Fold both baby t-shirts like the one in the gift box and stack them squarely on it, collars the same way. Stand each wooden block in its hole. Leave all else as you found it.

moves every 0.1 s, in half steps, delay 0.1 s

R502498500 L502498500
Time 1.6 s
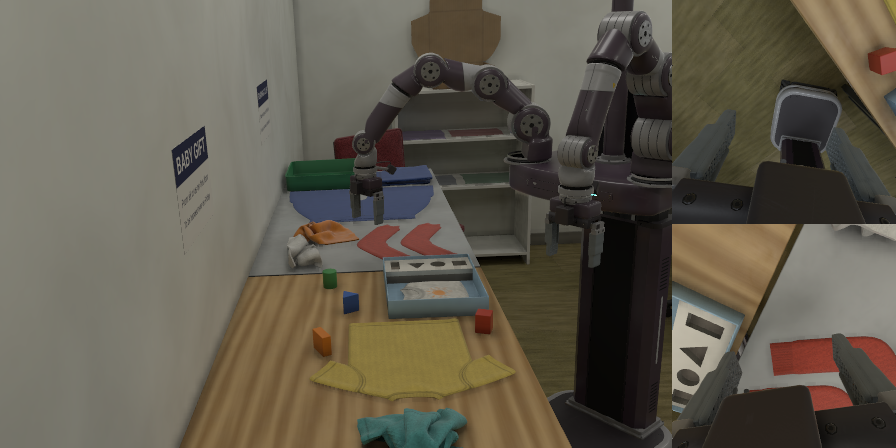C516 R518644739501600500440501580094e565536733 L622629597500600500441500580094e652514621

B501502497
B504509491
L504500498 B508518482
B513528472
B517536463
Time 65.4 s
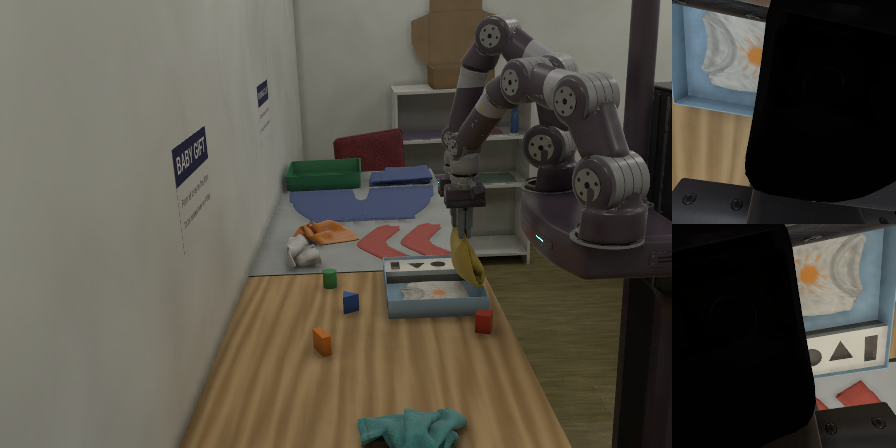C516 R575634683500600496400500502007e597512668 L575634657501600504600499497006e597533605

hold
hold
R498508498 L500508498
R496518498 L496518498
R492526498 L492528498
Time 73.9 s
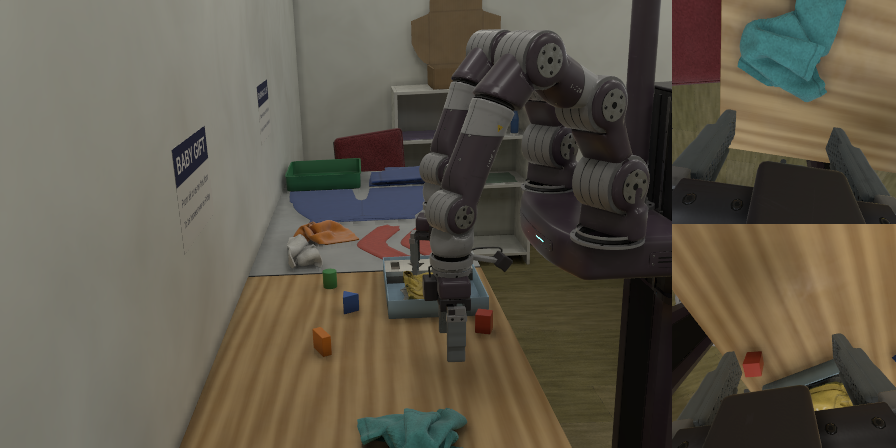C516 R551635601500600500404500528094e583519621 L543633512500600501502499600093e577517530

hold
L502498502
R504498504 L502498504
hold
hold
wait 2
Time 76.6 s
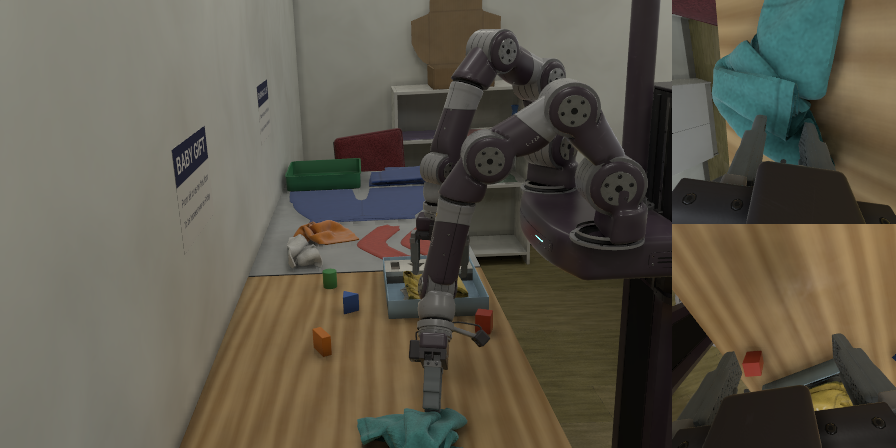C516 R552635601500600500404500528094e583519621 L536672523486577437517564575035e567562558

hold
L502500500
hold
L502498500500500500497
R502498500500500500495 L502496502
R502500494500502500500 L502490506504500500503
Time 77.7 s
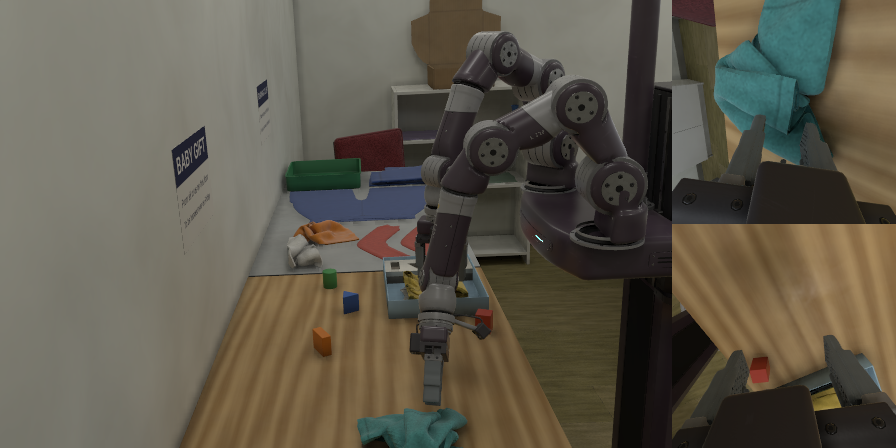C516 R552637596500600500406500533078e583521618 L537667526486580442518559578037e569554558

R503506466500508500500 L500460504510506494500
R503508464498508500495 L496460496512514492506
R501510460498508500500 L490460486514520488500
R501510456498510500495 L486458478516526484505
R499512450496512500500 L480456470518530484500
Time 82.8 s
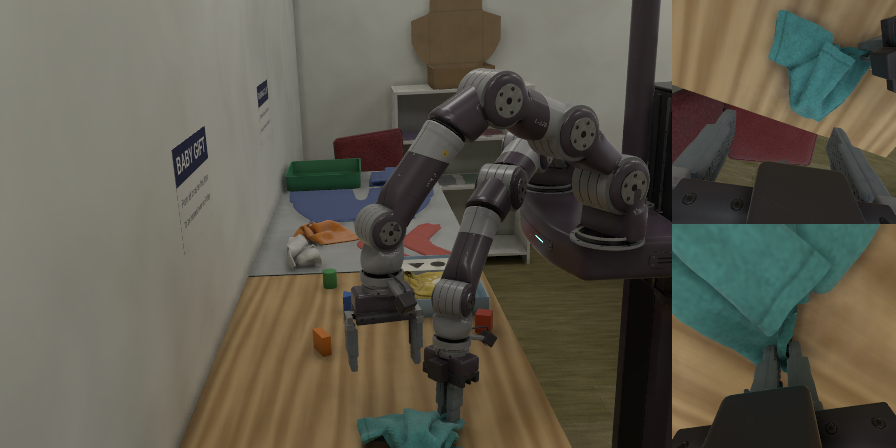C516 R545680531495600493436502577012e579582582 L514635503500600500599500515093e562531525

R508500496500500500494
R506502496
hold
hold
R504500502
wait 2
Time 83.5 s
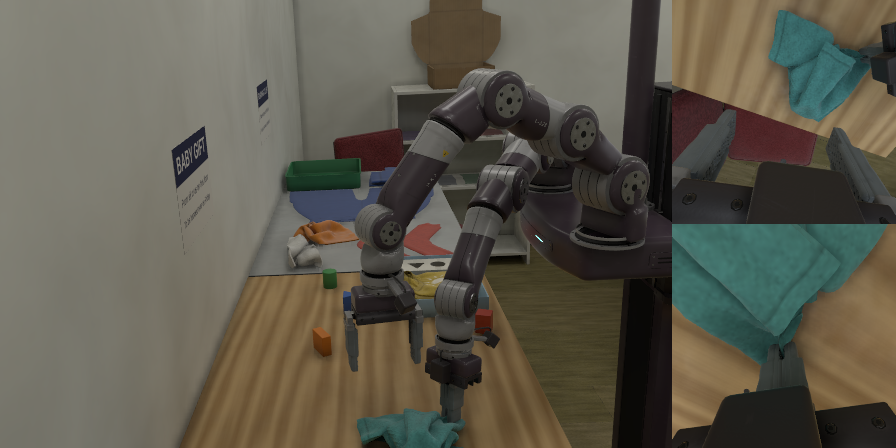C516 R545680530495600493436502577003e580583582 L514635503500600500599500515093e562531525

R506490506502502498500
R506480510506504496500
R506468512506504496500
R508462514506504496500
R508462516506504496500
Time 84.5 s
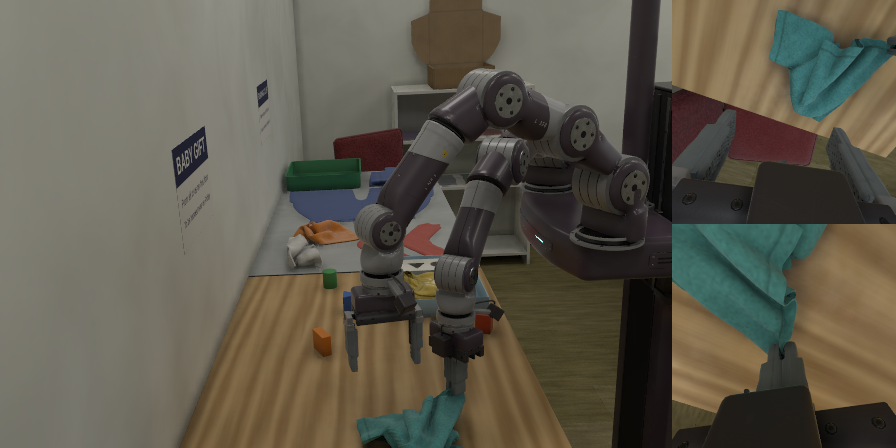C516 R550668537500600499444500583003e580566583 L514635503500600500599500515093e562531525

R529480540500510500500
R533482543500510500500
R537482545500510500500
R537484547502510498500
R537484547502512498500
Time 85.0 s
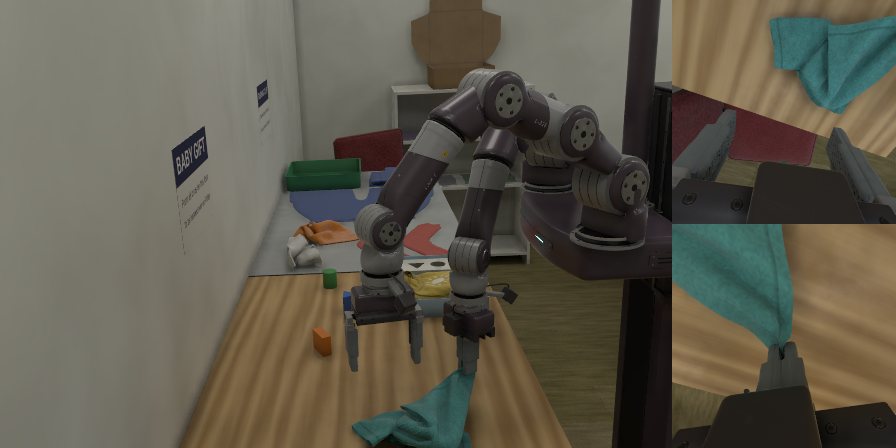C516 R558663549500600499452500588003e583553587 L514635503500600500599500515093e562531525

R539486547500512500500
R537486545500510500500
R535488543502510498500 L502498502500500500500
R533488539502510498500
R529490536500510500500
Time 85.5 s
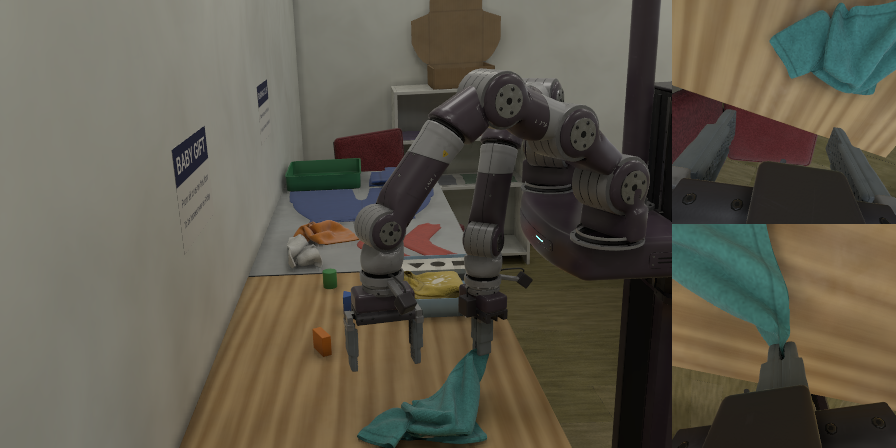C516 R567660560500600500461500592003e587543591 L514635503500600500599500515093e561531525

R522492530500510500500
R518494524502510500500
R512496514502508500500
hold
hold
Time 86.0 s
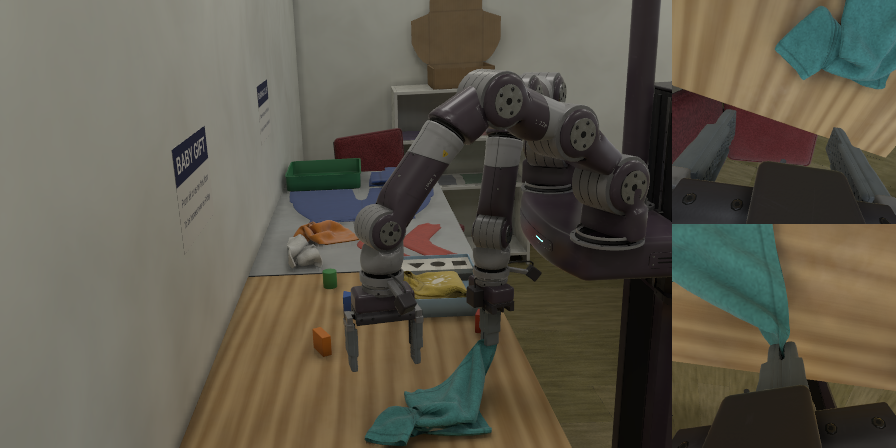C516 R571659565500600500468500595003e589540592 L514635503500600500599500515093e561531525

hold
hold
hold
R492484500496500504500 L504498504502502500500
R482468500492500508500 L504500506506504500496
R474454498490502508500 L506500506506504500500
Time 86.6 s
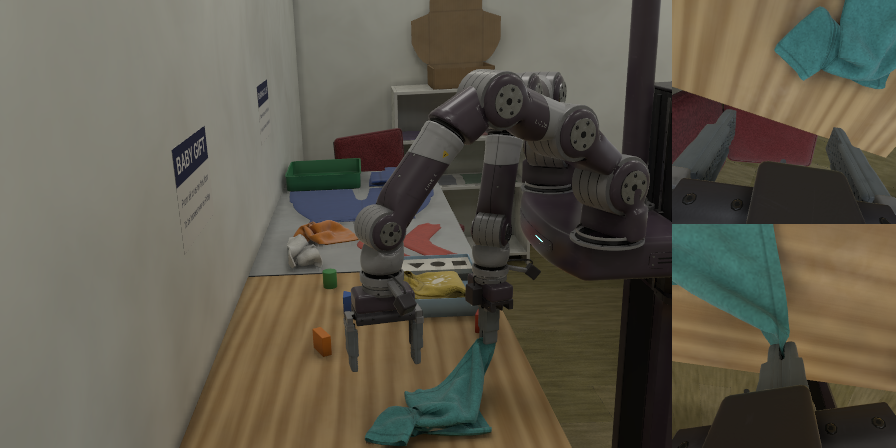C516 R568656564497600497468502595003e589537594 L514636504500600502599499514089e561531525

R470448498492502508500 L508502506506504502500
R464440499492502510500 L508502506506504502500
R460436499492502510500 L508502506506504500496
R458434497490502510500 L508504508506504500500
R458436499490502510500 L510504508506504500500
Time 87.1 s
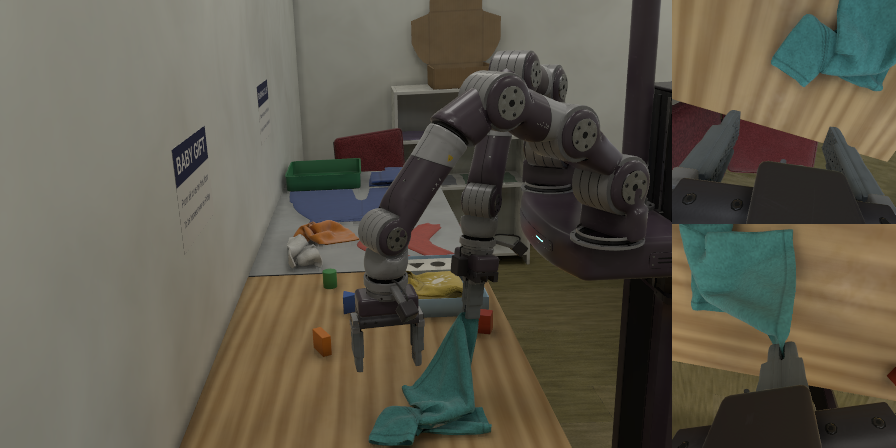C516 R558641563489599489469507595003e590527602 L516637505500600508599499510085e562532524

R458438499492502510500 L510504508506504502500
R458442497492502510500 L510504508506504502495
R458450497492502510500 L510504508506504500500
R458454497490504510500 L510504508506504500500
R456454497490504512500 L510504508506504500500
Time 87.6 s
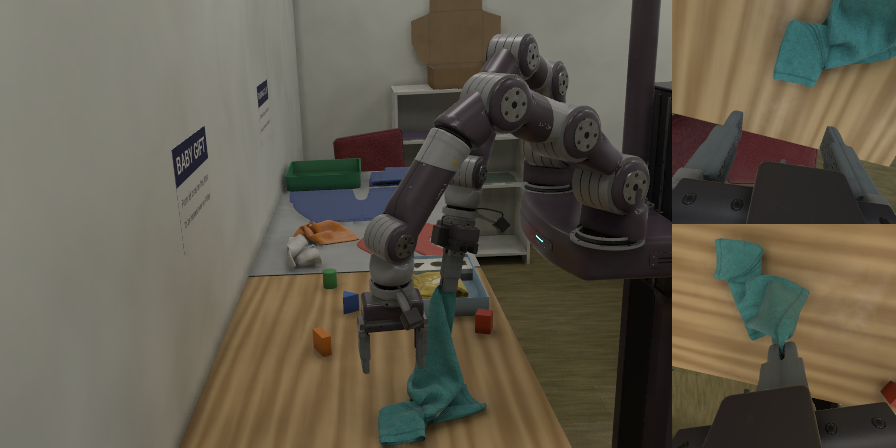C516 R547627562480596481470512595003e590520609 L518639507500599513600499506080e562532522

R456456499490502512500 L512504508506504500496
R454456499490502510500 L512504508506506502500
R452456497490502510500 L510504508506504502500
R454458497490502510500 L508504508506504500500
R456462497490502510500 L508504508506504500496
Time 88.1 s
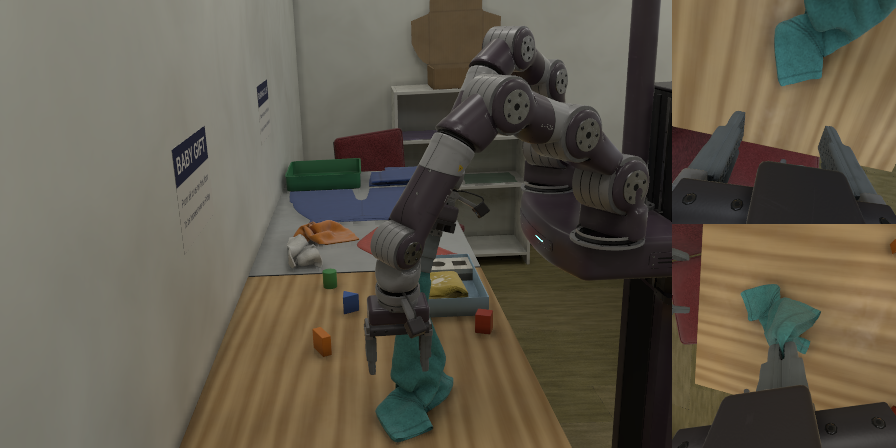C516 R534616561471592473471518594003e589517613 L520640508500598519600499502076e563533521

R460466497488504512500 L508502506506504500500
R466468497488504512500 L508502506506504502500
R472472498490502510500 L506500506504504502500
R476476500490502510500 L506500506504504500500
R486486500
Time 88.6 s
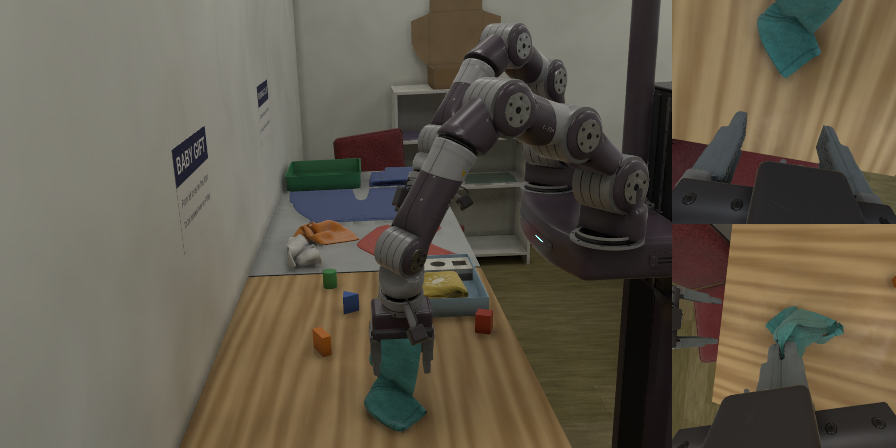C516 R525608559462586466471524593003e588516616 L522641510501597523600500498072e563534519

L502498502502502500497
hold
hold
hold
hold
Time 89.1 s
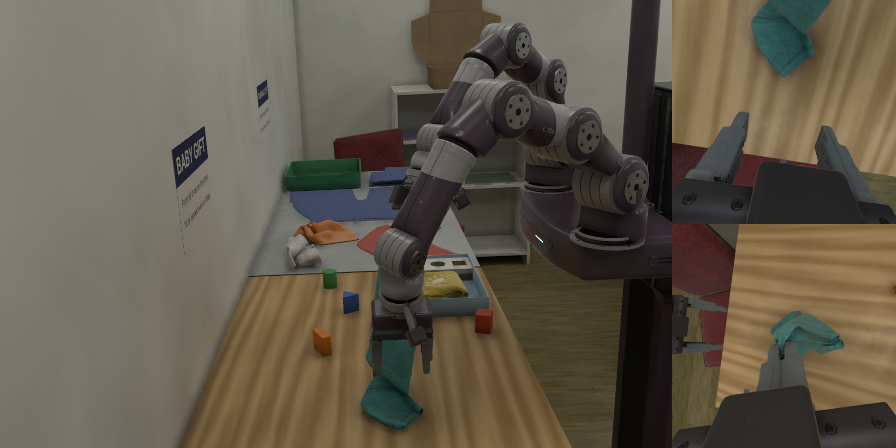C516 R524608559461585465471525592003e588516616 L522641510501597524600500498069e563534519

hold
hold
hold
hold
hold
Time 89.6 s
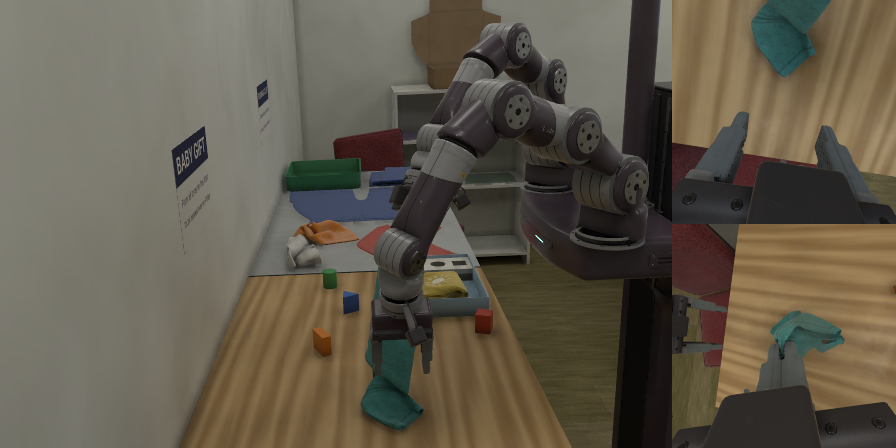C516 R524608559461585465471525592003e588516616 L522641510501597524600500498069e563534519

hold
hold
hold
hold
hold
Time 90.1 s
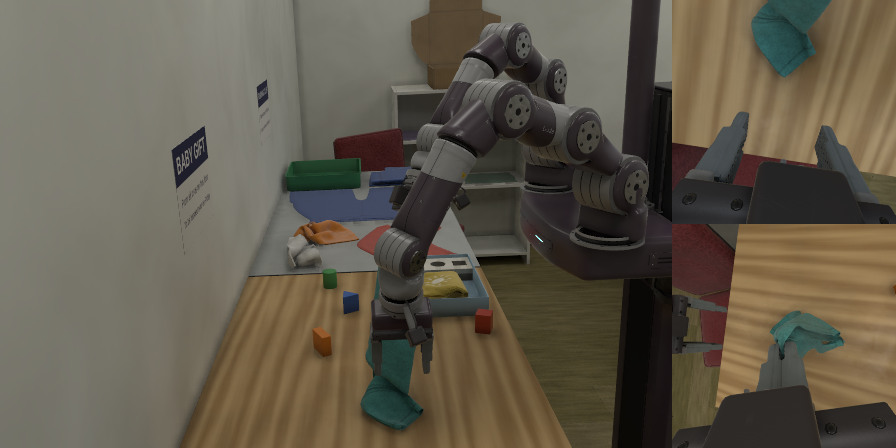C516 R524608559461585465471525592003e588516616 L522641510501597524600500498069e563534519

hold
hold
hold
Re500500500 Le496496498
R502494504 L502494502
R502484502e500488500 L504486502e498488498
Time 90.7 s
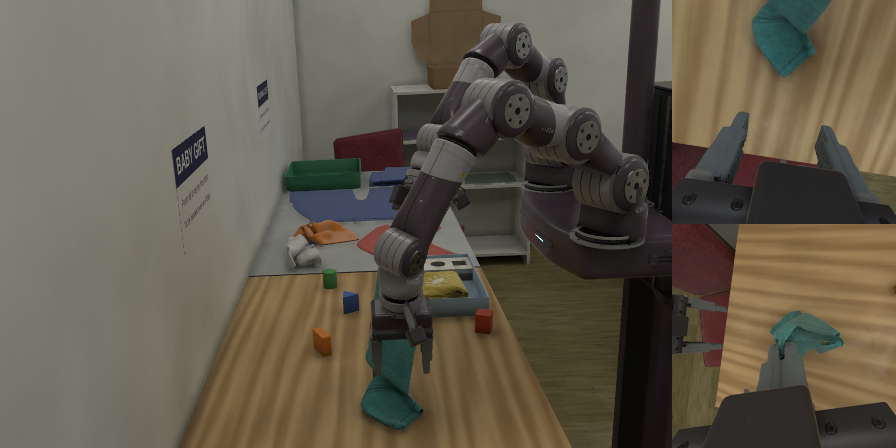C516 R524607559461585465471525592003e588516616 L522641510501597524600500498069e562534519

R502474502e500476500 L502474502e500476500
R502460502e500464500 L502460502e500464500
R504452504e502458502 L502450502e502458500
R502448502e502456502 L502446502e502454502
R502452502e500458500 L502452502e500458500
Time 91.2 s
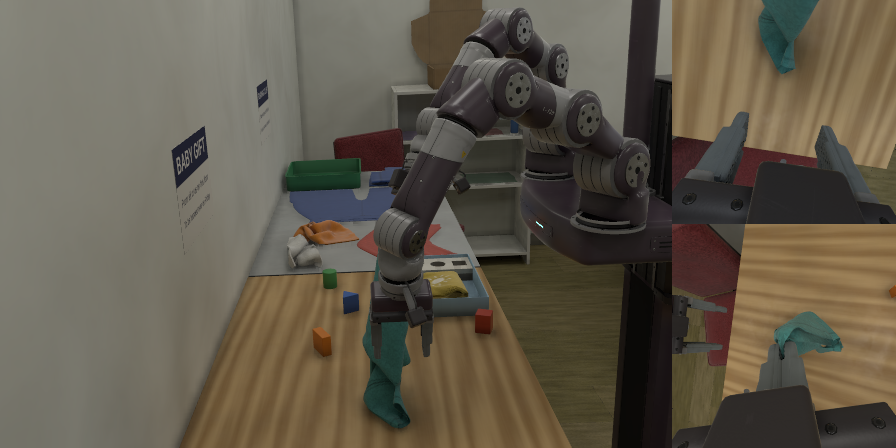C516 R524597559461585465471525592003e589506617 L522631510501597524600500498069e563524519

R502458502e498460498 L502458502e498462498
R502458502e498458498 L502458502e498462498
R502454502e500456500 L502452502e500456500
R504452502e500456500 L502452502e500456500
R504454502e500456500 L502454502e500458500
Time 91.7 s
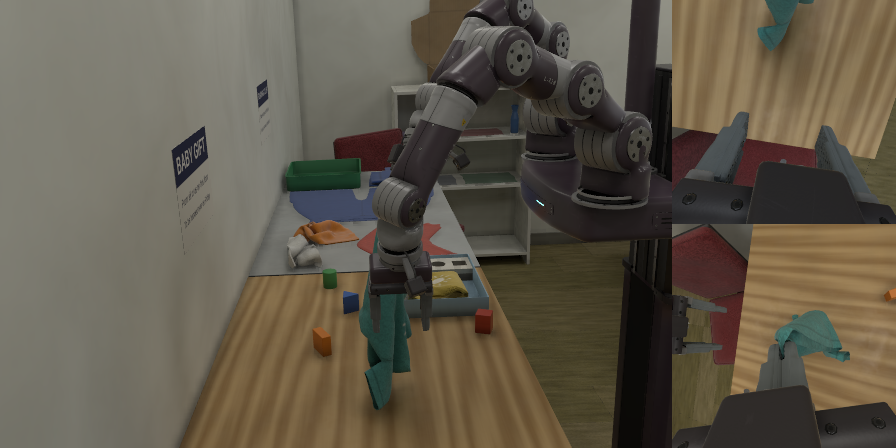C516 R524586559461585465471525592003e589495617 L522619510501597524600500498069e563512519

R502456502e498458500 L502456502e500460498
R502458502e498460500 L502458502e500462498
R502458502e500460500 L502460502e500462498
R502460504e500462500 L502460502e500462500
R502460502e498462500 L502460502e500462500
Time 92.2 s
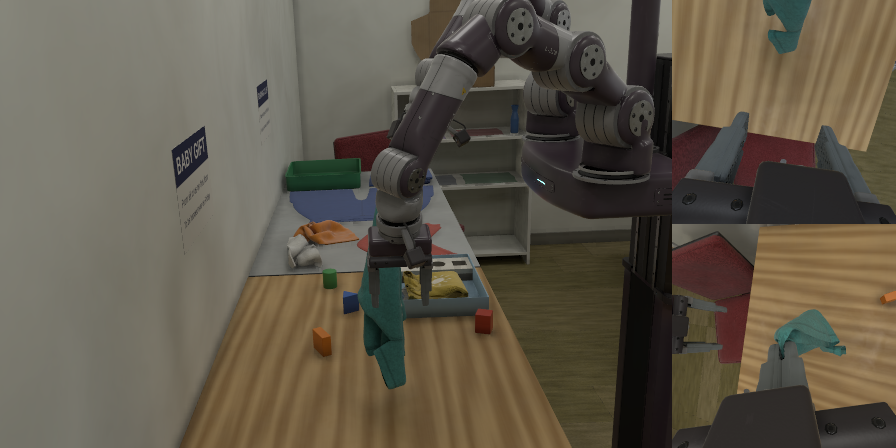C516 R524575559461585465471525592003e589484617 L522608510501597524600500498069e563501519

R504460502e498462498 L502458502e500462500
R504460502e498462498 L502460502e498462498
R502468502e496464496 L502468502e496466496
R502482502e494478496 L502482502e496480498
L502492502
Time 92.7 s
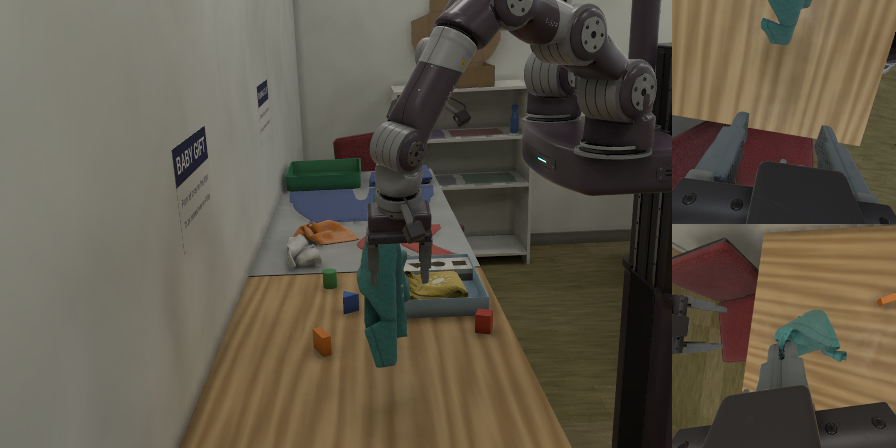C516 R524567559461585465471525592003e588475616 L522600510501597524600500498069e562493519

hold
hold
hold
hold
hold
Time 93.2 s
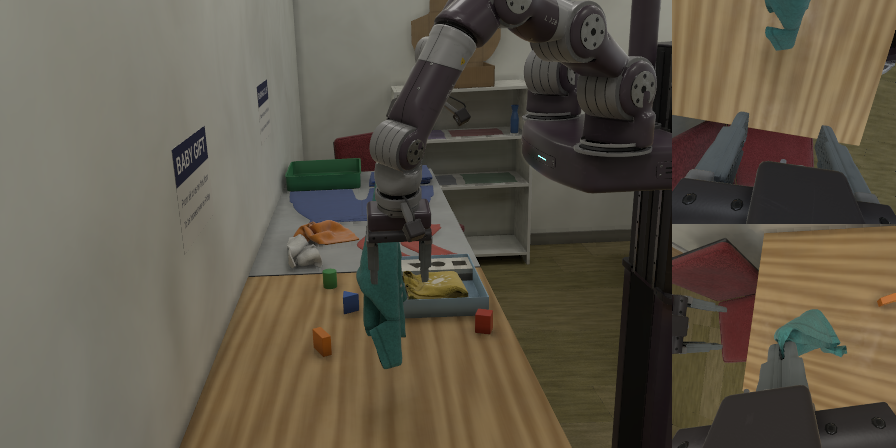C516 R524567559461585465471525592003e588475616 L522600510501597524600500498069e562493519

hold
hold
hold
R502496504
hold
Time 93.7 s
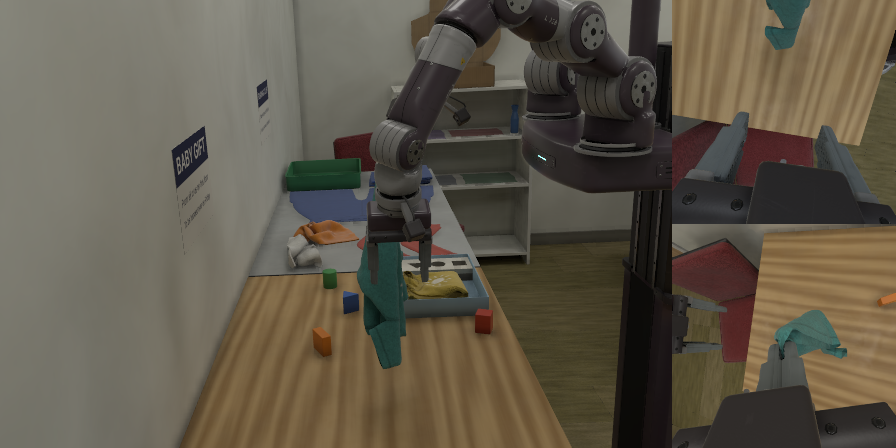C516 R524567559461585465471525592003e588475616 L522600509501597524600500498069e562493519

hold
hold
hold
hold
hold
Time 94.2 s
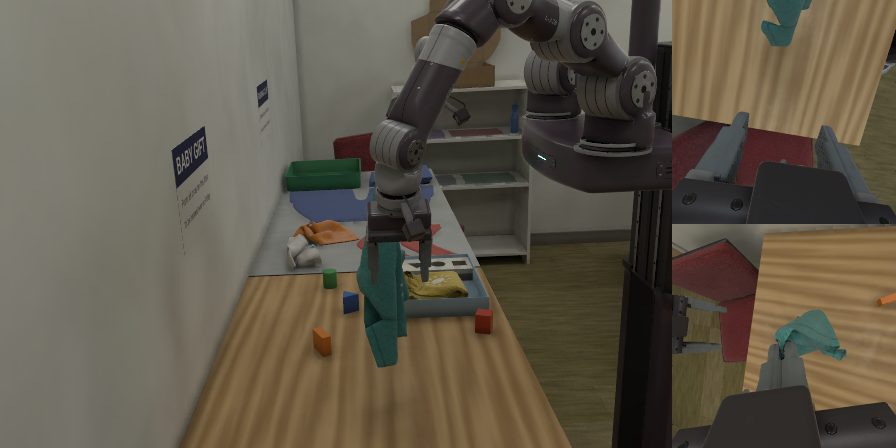C516 R524566559461585465471525592003e588475616 L522600509501597524600500498069e562493519

hold
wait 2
R504498502498502500500 L504498504
R504496504496514496500 L506500506504496502500
R504494508492528490500 L510500508508492504500
R504494510490534486500 L512500508508490504500
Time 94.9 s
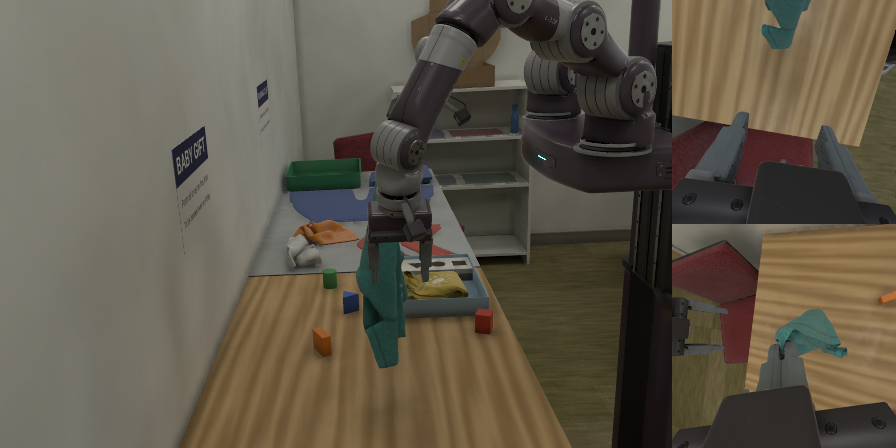C516 R524566560460585466478527594003e589474616 L522600510500596526600500500069e563492518

R504494512490534486500 L516502510508490504500
R504492514490534486500 L518504512510490502500
R504492516490536486500 L520504514510490502500
R506492516492536486500 L520504516508490504500
R506490516492534486500 L522504516508490504500
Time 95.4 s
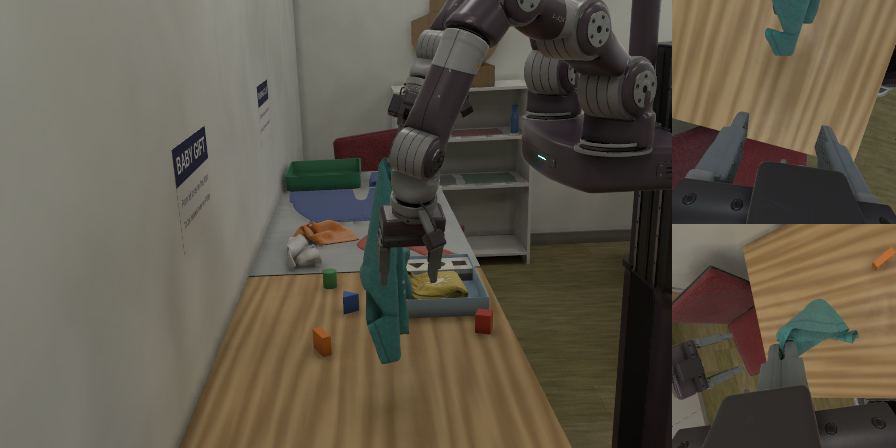C516 R525565563461587471513536592003e590473617 L526602513494594534600503509069e565492516

R506490516490534486500 L524506516510490504500
R506490518490534486500 L524506516510492502500
R506490518490536486500 L526508516510492502500
R506492518490536486500 L528508516508490504500
R506494516490534486500 L528508518508490504500
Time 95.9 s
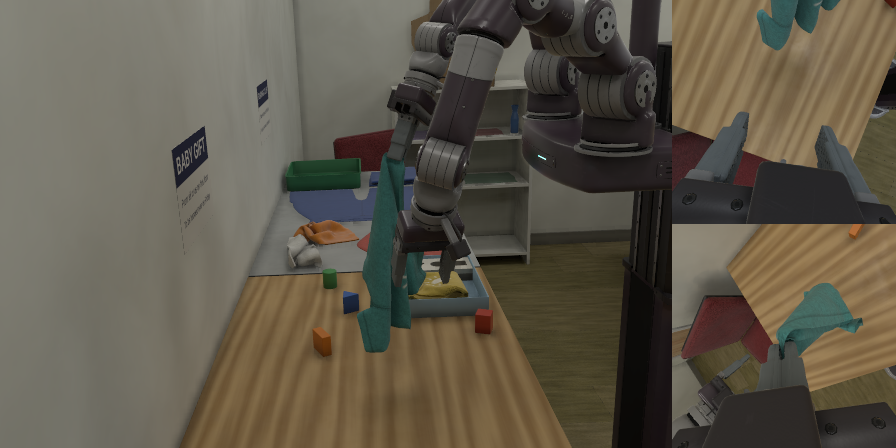C516 R526563567464590475546540579003e591472619 L532604516489591541598504518069e568492513

R506494516492534486500 L528506518510490504500
R506494516492536486500 L530508518510490502500
R506496516490534486500 L530508518510490502500
R506496516490534488500 L530508518508492504500
R504496516490534490500 L530508518508492504500
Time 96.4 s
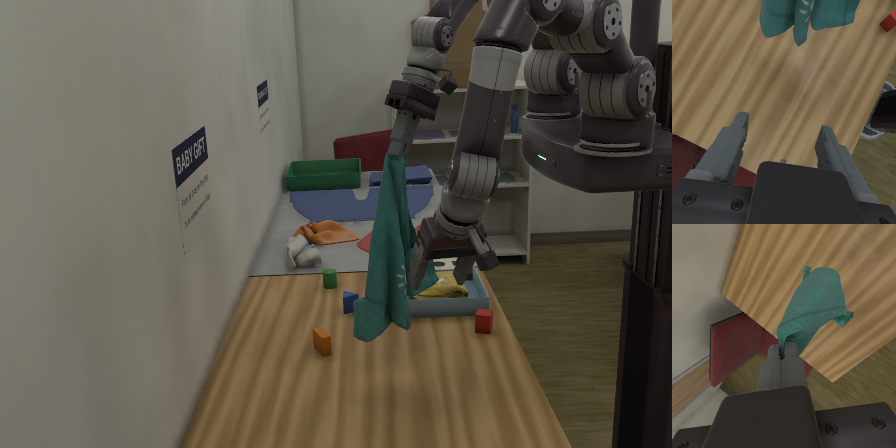C516 R527562570468592478573538556003e591471620 L539607520482586547596505528069e571493510

R504498516492532490500 L532508517510490502500
R506498516492532490500 L532508517510490502500
R506498514492532492500e500496502 L530508518508490504500e520514490
R506498514492532492500 L530508518508492504500
R506500516490532492500 L530508518510492502500
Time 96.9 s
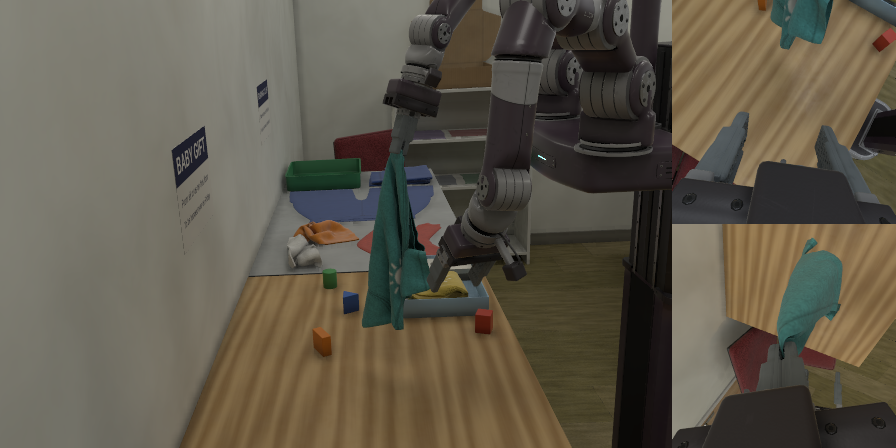C516 R528562574470593481589535528003e591470621 L547610525475582552593506536069e576496507

R506498516490532492500 L530508518510490502500
R504498516492532492500 L528508518508490504500
R504498516492532492500e500498500 L528506516508490504500e544524519
R506500516492532492500 L526506516508490502500
R506500516492532492500 L526506516510492502500
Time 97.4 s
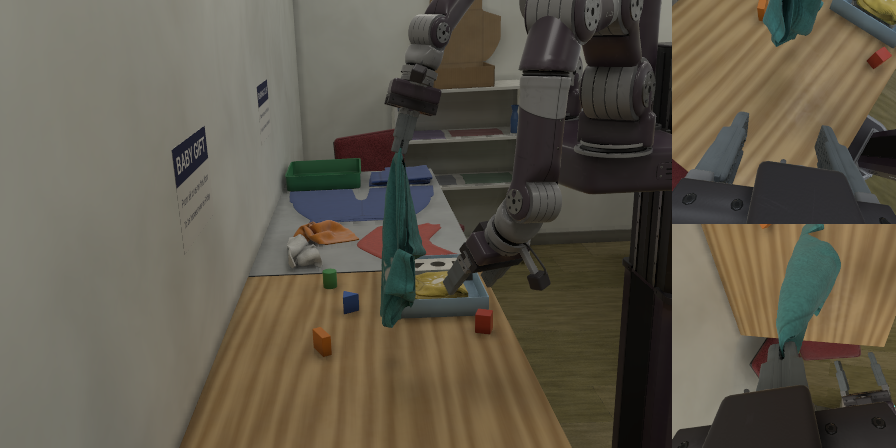C516 R529562577471594482596529498003e591469623 L554612529468576556589505545069e585501510

R504498514490532492500 L524506514510492502500
R504500514490532492500 L522506512508490502500
R506500514492532492500 L520506514508490504500
R506498512492532492500 L520504514508490504500
R504498512492532492500 L518502512508490502500
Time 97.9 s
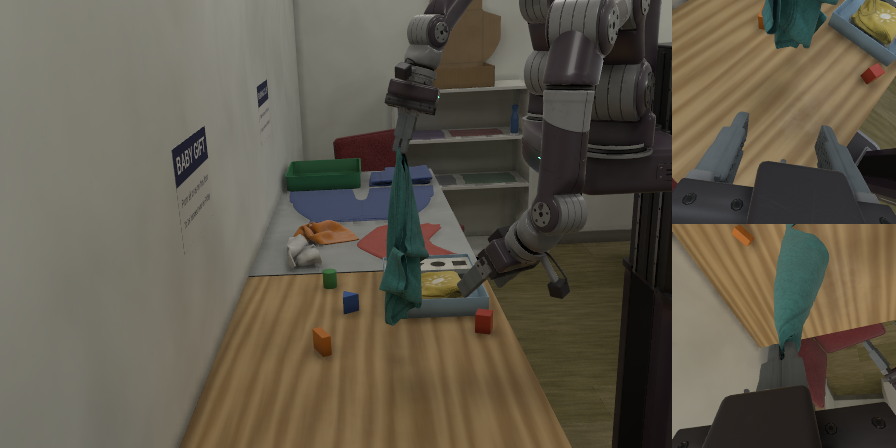C516 R529562580473595483592520467003e592469624 L559614532461570559585503553069e593507511

R504498510492532492500 L516502510510492502500
R504498508492532492500 L512502506510492504500
R502498506492530492500 L510502506508492504500
R502498506494520496500e498498500 L506500506504494502500e516510512
hold
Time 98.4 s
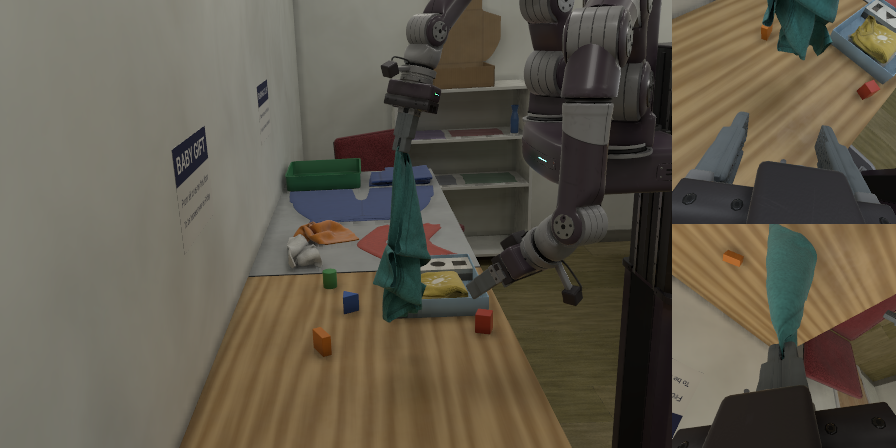C516 R530562582475595483580510441003e591468625 L563615533454564561580500560069e598511512

hold
hold
hold
hold
hold
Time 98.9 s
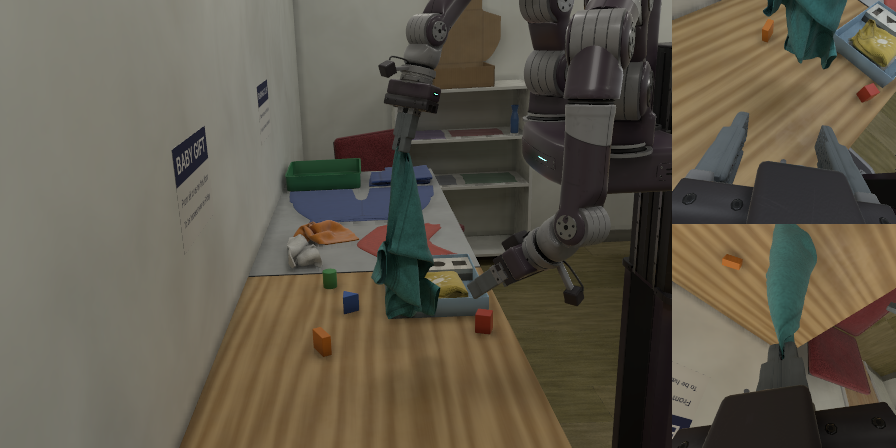C516 R530562582475595483579510440003e591468625 L562615534454564561580500560069e598511512

hold
hold
hold
hold
hold
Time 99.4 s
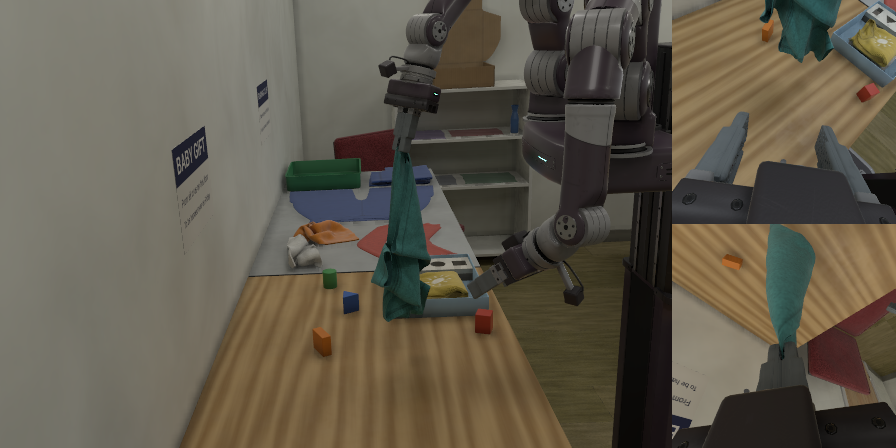C516 R530562582475595483579510440003e591468625 L563615534454564561580500560069e598511512

hold
hold
hold
hold
hold
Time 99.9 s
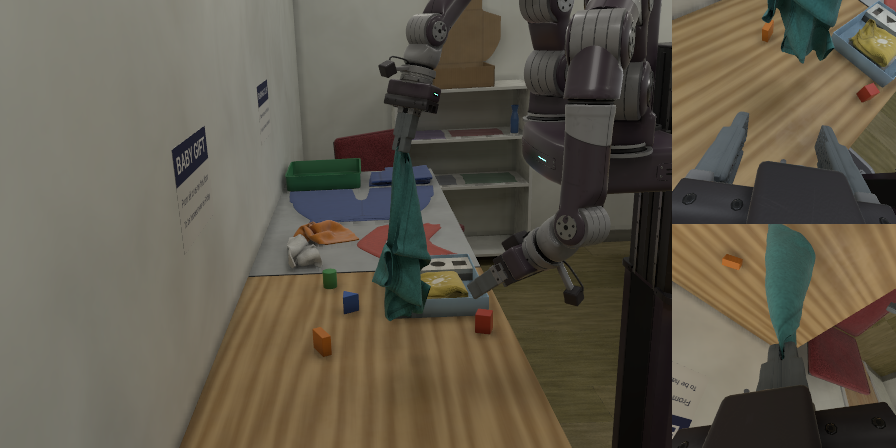C516 R530562582475595483579510440003e591468625 L563615534454564561580500560069e598511512

hold
hold
hold
hold
hold
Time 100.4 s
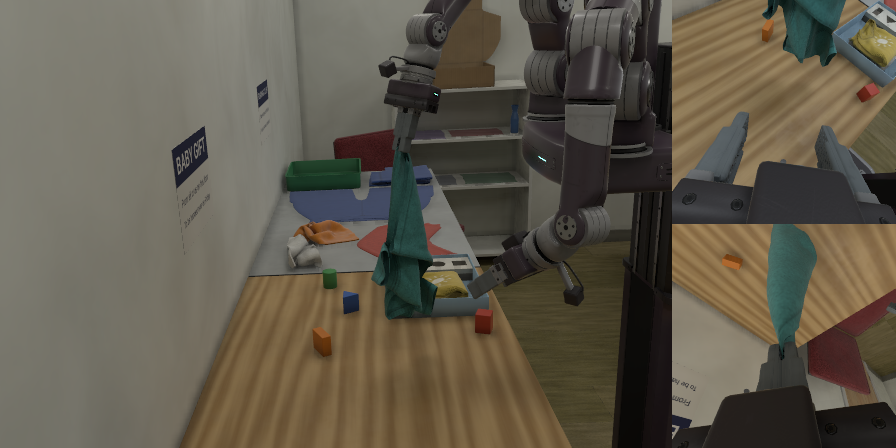C516 R530562582475595483579510440003e591468625 L562615534454564561580500560069e598511512

hold
hold
hold
hold
hold
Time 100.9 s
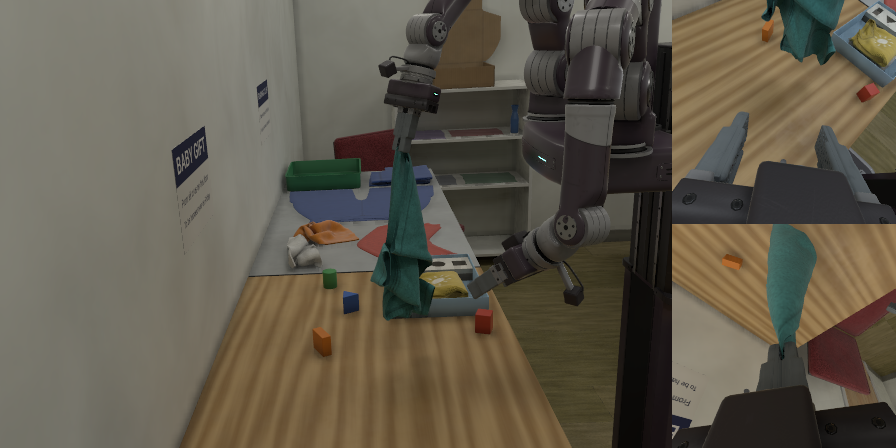C516 R530562582475595483579510440003e591468625 L562615534454564561580500560069e598511512

hold
hold
hold
hold
hold
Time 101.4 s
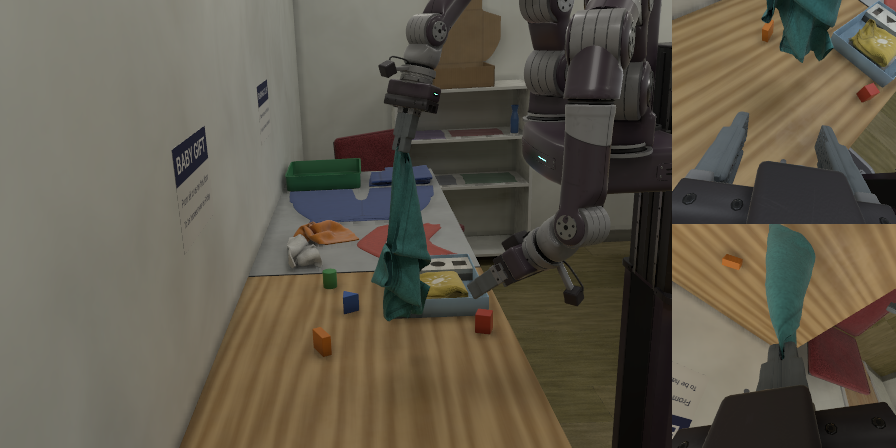C516 R530562582475595483579510440003e591468625 L562615534454564561580500560069e598511512

hold
hold
hold
hold
hold
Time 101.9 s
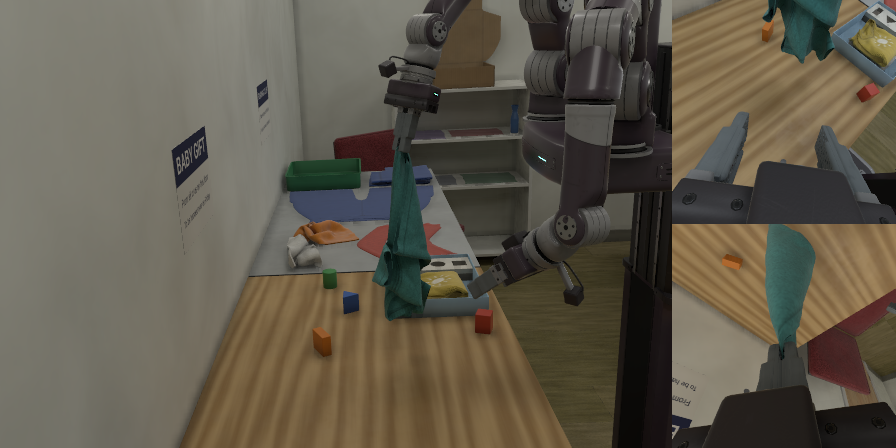C516 R530562582475595483579510440003e591468625 L562615534454564561580500560069e598511512

hold
hold
hold
hold
hold
